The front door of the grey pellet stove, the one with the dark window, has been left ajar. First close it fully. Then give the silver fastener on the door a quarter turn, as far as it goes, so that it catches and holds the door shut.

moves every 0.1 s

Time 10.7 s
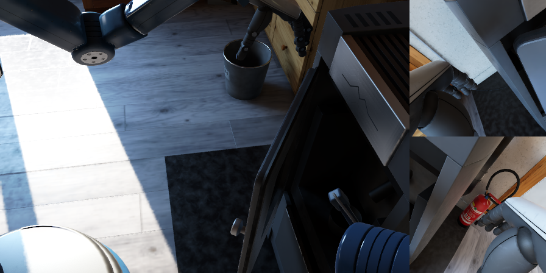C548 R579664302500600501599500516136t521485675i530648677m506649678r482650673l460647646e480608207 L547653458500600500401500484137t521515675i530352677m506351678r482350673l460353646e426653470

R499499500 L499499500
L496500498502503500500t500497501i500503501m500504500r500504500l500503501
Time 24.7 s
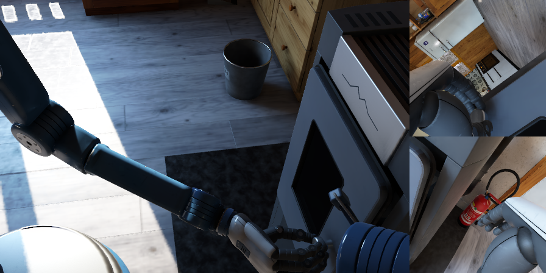C548 R579663302500600501599500516136t521485675i530648677m506649678r482650673l460647646e480608207 L566709348599501516484496599025t527455676i530413678m506407679r482416673l461413655e403679412

hold
Lt500469489
hold
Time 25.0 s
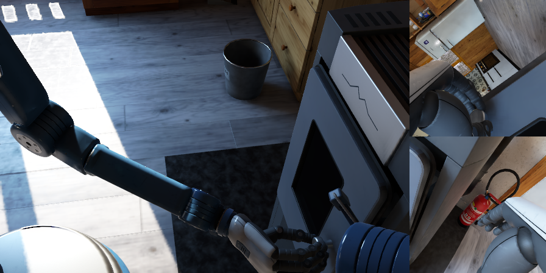C548 R579664302500600501599500516136t521485675i530648677m506649678r482650673l460647646e480608207 L566709348599501516484496599024t527455676i530414677m505407679r482416673l461413655e403679412

Lt499474491i499513495m501515494
L500498500t500489497i499506498m501506498
Lt501500500i500499500m501500500
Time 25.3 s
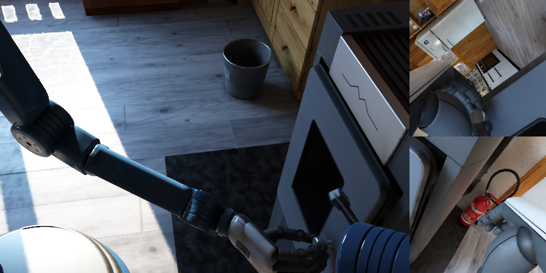C548 R579663302500600501599500516136t521485675i530648677m506649678r482650673l460647646e480608207 L566709348599501516484497599025t527456676i530413677m505407679r482416673l461413655e403679412

Lt500501500m500499500r500499500l500499500
Li500499500r500498500l500498500
L500498501t499500500i500499500m499499500r500498500
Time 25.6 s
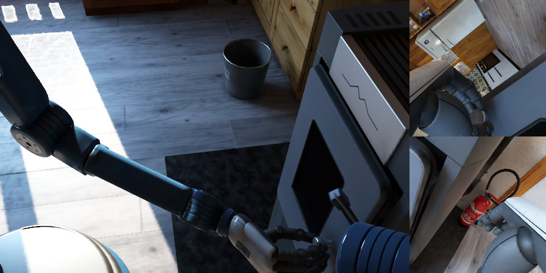C548 R579663302500600501599500516136t521485675i530648677m506649678r482650673l460647646e480608208 L566709348599501516484497599028t527458676i530412678m505405679r482414673l461411655e403678412

Lt500501500i500498500m500498500r500497500l500497500
L496498500t498506500i500492500m500494499r500493500l500493500
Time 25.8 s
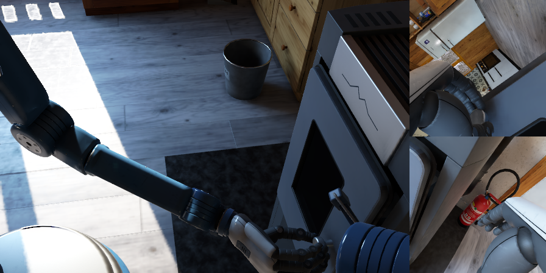C548 R579663302500600501599500516136t521485675i530648677m506649678r482650673l460647646e480608208 L566709348599501516484497599031t527459676i531410678m505404679r482412673l461410655e403678412

L491498499t496511500i499487500m501493499r500487500l500487500
L484499498t495513500i499486500m500491499r500487500l501486500
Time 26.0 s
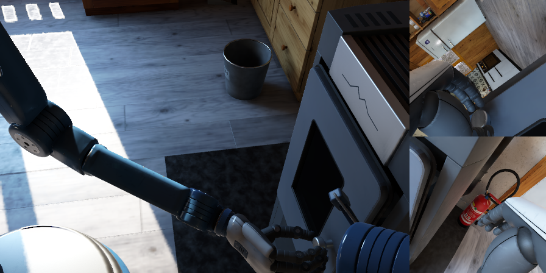C548 R579663302500600501599500516136t521485675i530648677m506649678r482650673l460647646e480608208 L564708348599501516484497599045t524466676i530401678m505399678r482404673l461401655e402679412

L479499498t496511500i500489500m500491499r500486500l500485500
L473498498t498510500i500491500m500490500r500487500l500487500
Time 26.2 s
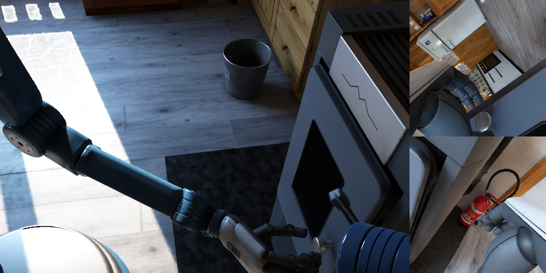C548 R579663302500600501599500516136t521485675i530648677m506649678r482650673l460647646e480608208 L559708347599501516484497599059t522473676i530394678m505393677r482395673l461391655e398679413

L468496498t499510500i500491500m500490500r500487500l500489500
L464493500t500510500i500490500m500490500r500488500l500490500
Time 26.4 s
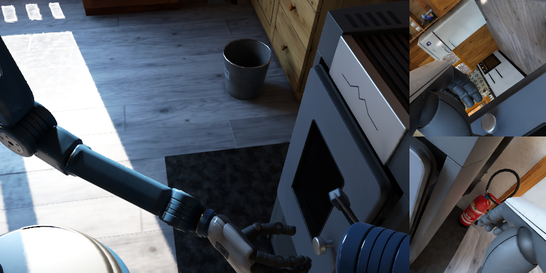C548 R579664302500600501599500516136t521485675i530648677m506649678r482650673l460647646e480608208 L552708347599501516484497599071t522480676i530388678m505386678r482387673l461384655e392680413

L463489503t500510500i500490500m500491500r500490500l501495500
L463486508m500495500l500495500
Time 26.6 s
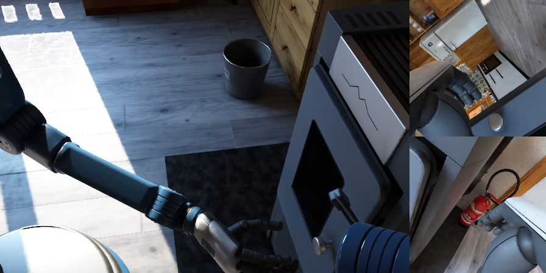C548 R579663302500600501599500516136t521485675i530648677m506649678r482650673l460647646e480608208 L545706348599502516484497599084t522486676i530381678m505380678r482380673l461380655e384680415

L463482512l500496500
L468481513
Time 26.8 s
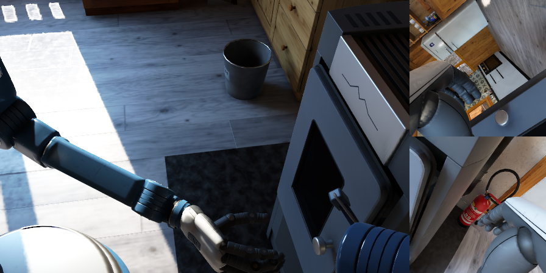C548 R579663302500600501599500516136t521485675i530648677m506649678r482650673l460647646e480608208 L537702350599502516484497599087t522488676i530380678m505379678r482379673l461376655e377680419

L476483512
L487489508
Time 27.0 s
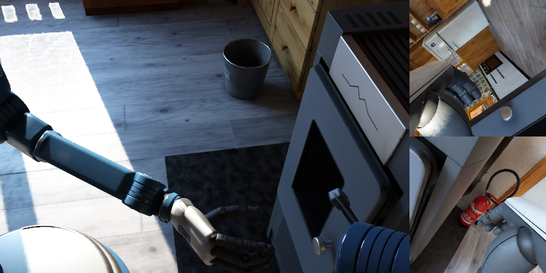C548 R579663302500600501599500516136t521485675i530648677m506649678r482650673l460647646e480608208 L533699352599502516485497599087t522488676i530380678m505379678r482379673l461376655e372679423

L495495504
hold
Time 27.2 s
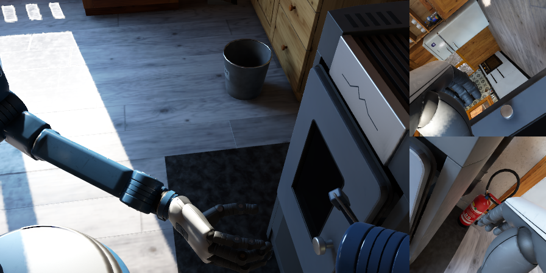C548 R579664302500600501599500516136t521485675i530648677m506649678r482650673l460647646e480608208 L532698353599501516484497599087t522488676i530380678m505379678r482379673l461376655e371679424

hold
L499499501
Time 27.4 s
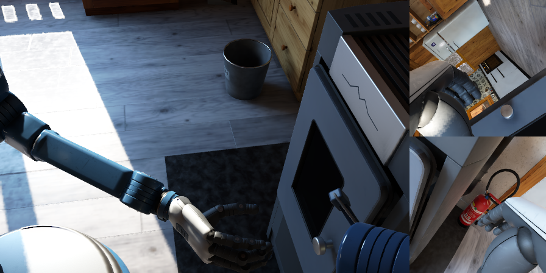C548 R579664302500600501599500516136t521485675i530648677m506649678r482650673l460647646e480608208 L533698353599501516484497599087t522488676i530380678m505379678r482379673l461376655e371679423

hold
hold
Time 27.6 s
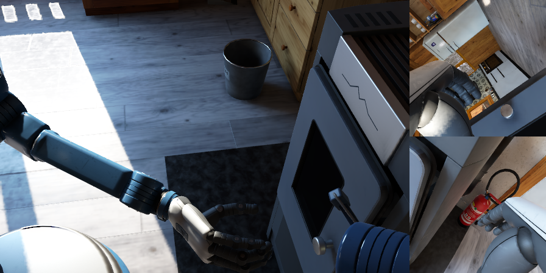C548 R579663302500600501599500516136t521485675i530648677m506649678r482650673l460647646e480608208 L532698353599501516484497599087t522488676i530380678m505379678r482379673l461376655e370679423

hold
hold
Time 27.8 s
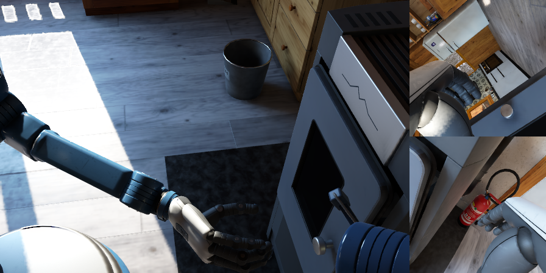C548 R579663302500600501599500516136t521485675i530648677m506649678r482650673l460647646e480608208 L532698353599501516484497599087t522488676i530380678m505379678r482379673l461376655e370679423

hold
hold
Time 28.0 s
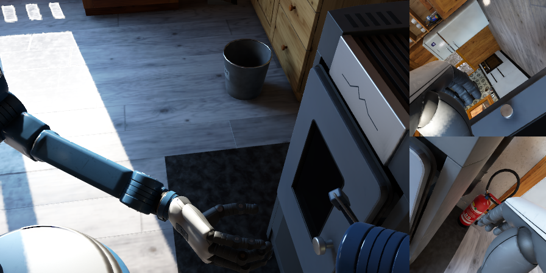C548 R579663302500600501599500516136t521485675i530648677m506649678r482650673l460647646e480608208 L532698353599501516484497599087t522488676i530380678m505379678r482379673l461376655e370679423

hold
hold
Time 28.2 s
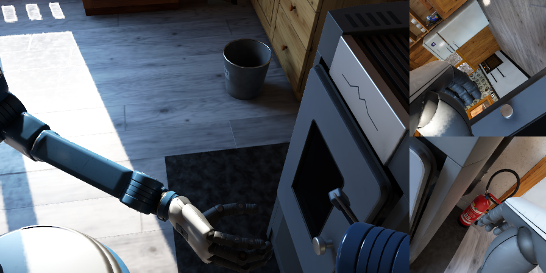C548 R579663302500600501599500516136t521485675i530648677m506649678r482650673l460647646e480608208 L532698353599501516484497599087t522488676i530380678m505379678r482379673l461376655e370679423

done
